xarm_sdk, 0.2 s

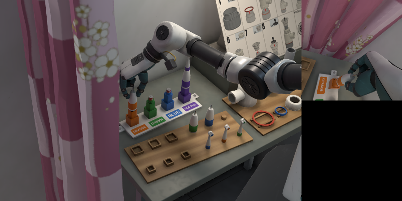R 630 -253 930, 2 1 -100, 70 71 2, 8, tips 14 30 125, 18 61 125, 7 45 69, -10 41 62, -22 41 56. Base. Camera -25 711 1930, 39 -64 -66, -84 -55 4
arm.set_servo_cartesian([629.9, -253.4, 929.7, 178.6, 0.3, 135.5])
arm.set_gripper_position(72)
arm.move_thumb(13.6, 29.6, 124.5)
arm.move_index(18.4, 60.7, 125.4)
arm.move_middle(6.9, 44.8, 69.1)
arm.move_ring(-9.7, 41.4, 62.4)
arm.move_little(-21.9, 40.6, 55.9)
base.move(0.0, 0.0, 0.0)

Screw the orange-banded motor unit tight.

arm.set_servo_cartesian([629.4, -253.0, 929.9, 178.6, 0.3, 135.4])
arm.set_gripper_position(0)
arm.move_thumb(19.0, 36.7, 122.5)
arm.move_index(16.3, 54.3, 123.6)
arm.move_middle(6.9, 44.7, 68.2)
arm.move_ring(-9.8, 41.4, 62.1)
arm.move_little(-21.5, 40.6, 55.1)
base.move(-0.1, -0.1, 0.0)
